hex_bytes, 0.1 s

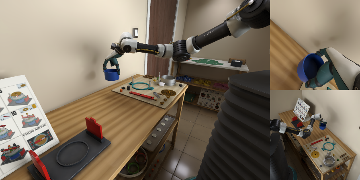R -146 241 813, 1 100 0, -89 1 46, 91, tips 15 -4 124, 24 102 125, 6 101 125, -10 43 56, -22 41 51. Base. Camera 425, 1 41 91, 100 -2 0

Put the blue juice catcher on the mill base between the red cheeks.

7E580380680280B80034C80080080080080080080080080080080080080080080080E813831
